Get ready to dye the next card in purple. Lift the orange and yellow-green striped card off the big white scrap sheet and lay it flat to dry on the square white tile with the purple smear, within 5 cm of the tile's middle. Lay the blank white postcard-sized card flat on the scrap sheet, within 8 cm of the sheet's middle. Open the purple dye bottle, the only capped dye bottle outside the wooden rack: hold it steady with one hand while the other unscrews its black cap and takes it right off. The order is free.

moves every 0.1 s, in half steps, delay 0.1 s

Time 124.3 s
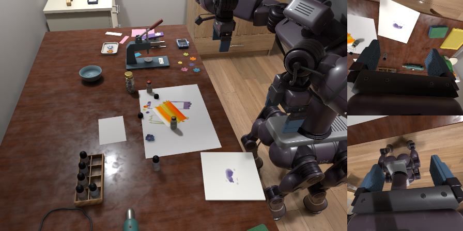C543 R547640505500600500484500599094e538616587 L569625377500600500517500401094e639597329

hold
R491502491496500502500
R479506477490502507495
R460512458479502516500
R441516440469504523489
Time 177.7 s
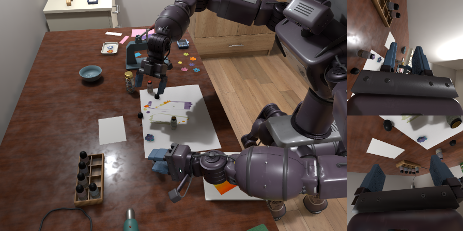C543 R472668459476586455587499450094e524608553 L483659366411532533475406522034e604617331

R439546444488548511500 L454542583500508482500
R432548441487550514500 L455542594499510480500
R432550439488552515500 L458538604499514480500
R431554442491554516500 L464540607499516480503
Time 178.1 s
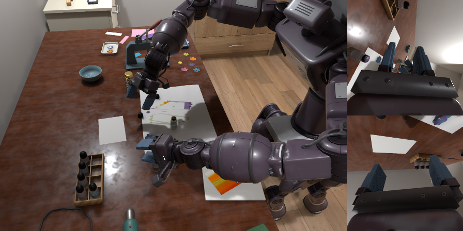C543 R458678447453579460564499423091e522614532 L472668385418543538464410523039e582611343

R433550442492552515500 L472534601498518483500
R440544446493550517497 L481528592497518486500
R451534458494540514500 L488520572496514488500
R464526467497530511500 L492514554497512490500
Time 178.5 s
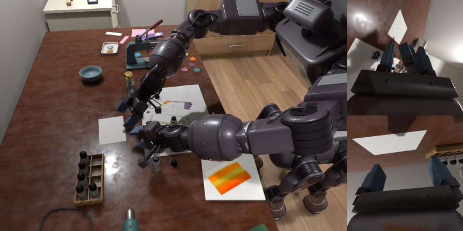C543 R447687437436572474537499407091e524623515 L467674402427551546458414528042e571608352

R478514484499518507500 L497508529
R491506491 L500504513
hold
hold
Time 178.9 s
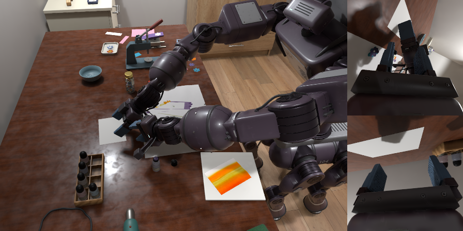C543 R442691433429568482524499403088e529630502 L466676409432555549455416531042e566605358

hold
hold
hold
R499514503
R497530504
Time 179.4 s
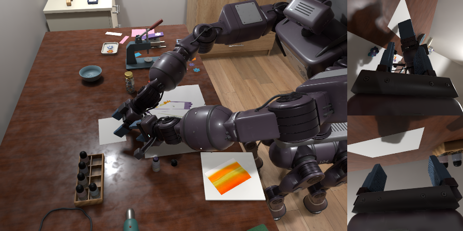C543 R442691433429568482524500403088e529631502 L466676410432555549455416531042e566605358

R498540505
R497534504
R499528503
R500524500
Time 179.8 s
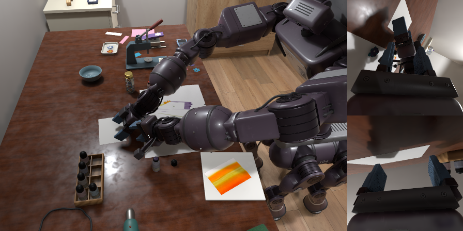C543 R441698434429568482524500403088e530635501 L466676410432555549455416531042e566605358

hold
R498508501
hold
hold
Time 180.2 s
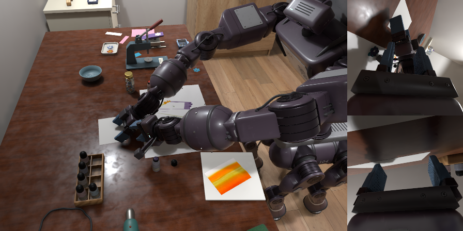C543 R441700434429568482524500403088e531637499 L466676409432554549455416531042e566605358

R500510500500500500500
R500512500502500499500
hold
L497500499
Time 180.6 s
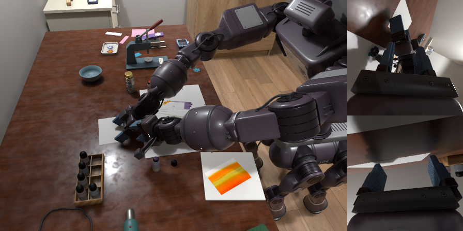C543 R441700434428568484524502403088e531638499 L466676410432554549455416531042e566606358

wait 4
R499512503499500498500
hold
hold
R499512503497500499494
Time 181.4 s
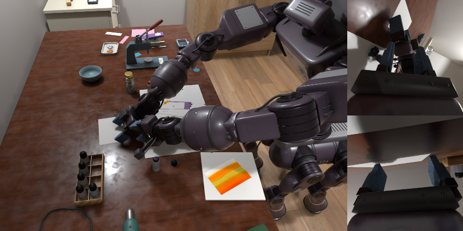C543 R441700434428568484524503403088e531638498 L466676409432554549455416531042e566606358

hold
hold
hold
hold
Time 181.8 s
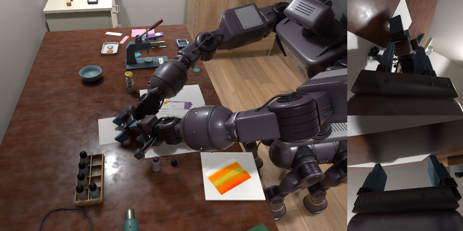C543 R441700434428567484524503403082e531638499 L466676409432554549455416531042e566606358

R500512500
hold
R500512500498500496497
R500512500498500496509
hold
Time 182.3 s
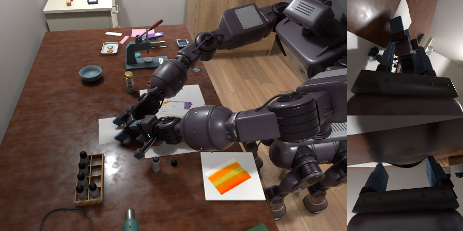C543 R441700434428568484524503403079e531638499 L466676409432554549456416531042e566606358

R501512497497500499500
hold
R502512499494498497500
R502510504491494496500
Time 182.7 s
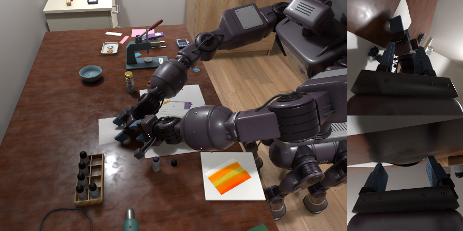C543 R441700434428568484524503403081e531638498 L466676409432554549456416531042e566605358

R503510505486488496500
R506508508486480494500
R508506511482474491500
R508504516478470489500
